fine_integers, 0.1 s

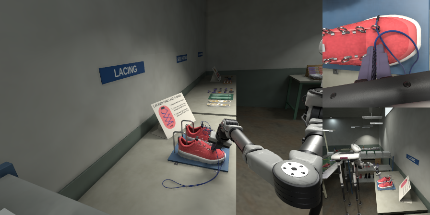R 645 -99 101, 34 -41 -84, -94 -14 -31, 4. Base. Camera 564 745 639, 40 -86 -32, -92 -39 -9
64527,-9889,10075,21589,-20070,8519,364,0,0,0

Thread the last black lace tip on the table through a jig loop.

64536,-9886,10082,21593,-20072,8519,1904,-10,-18,0
